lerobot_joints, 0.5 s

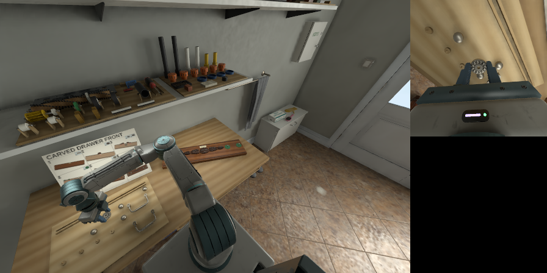R joints 16 89 88 106 -89 88 36, 469 285 75, 0 0 -100, 82 -57 0, 34. Torso joints 594. Base. Camera -14 96 772, 55 -50 -67, -67 -74 0
{"j1.pos": 15.7, "j2.pos": 88.9, "j3.pos": 88.3, "j4.pos": 106.4, "j5.pos": -89.3, "j6.pos": 87.9, "j7.pos": 35.6, "grip.pos": 31, "t1.pos": 593.6, "forward.pos": 0.0, "left.pos": 0.0, "turn_left.pos": 0.0}

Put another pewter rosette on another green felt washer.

{"j1.pos": 36.4, "j2.pos": 88.6, "j3.pos": 89.7, "j4.pos": 120.6, "j5.pos": -88.7, "j6.pos": 89.0, "j7.pos": 28.4, "grip.pos": 21, "t1.pos": 596.0, "forward.pos": 0.0, "left.pos": 0.0, "turn_left.pos": 0.0}
